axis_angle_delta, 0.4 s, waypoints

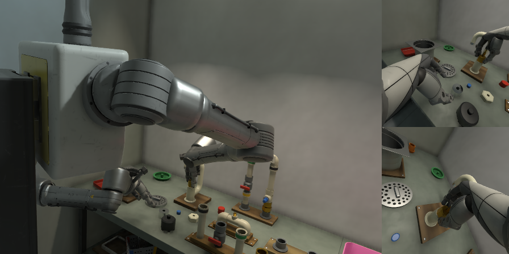R 610 156 106, 5 1 -100, 47 88 3, 35, tips 14 25 134, 25 76 135, 7 76 135, -11 44 71. L 388 137 90, 63 -23 -74, -34 -94 0, 33, tips 13 -17 134, 16 -84 135, 6 -47 80, -11 -44 71. Base. Camera -203 -706 633, 65 72 -23, 75 -65 9

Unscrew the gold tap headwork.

right position: 0.3 0.0 0.1; rotation: 0.07 0.00 -1.00 50.1; gripper: 3.5; thumb: 0.0 0.0 0.0; index: 0.0 0.1 0.0; middle: 0.0 0.1 0.0; ring: 0.0 0.0 0.0
left position: 0.0 0.0 0.0; gripper: 3.3; thumb: 0.0 0.1 0.0; middle: 0.0 0.0 -0.1; ring: 0.0 0.0 -0.1
base: 0.0 0.0 0.0
